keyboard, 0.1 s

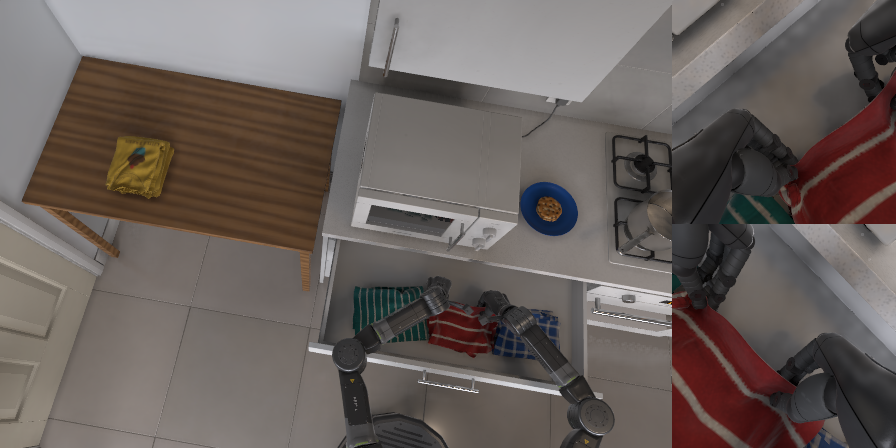R 579 1637 281, -8 98 -17, -9 16 98, 0, tips 15 37 125, 24 51 126, 7 51 127, -10 43 56, -22 42 51. L 439 1634 320, 10 97 -21, -37 -16 -91, 0, tips 16 -39 125, 22 -51 126, 5 -49 125, -13 -47 121, -28 -49 109. Base. Camera 2441, 5 94 34, 100 -5 0

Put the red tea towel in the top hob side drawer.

R> f1
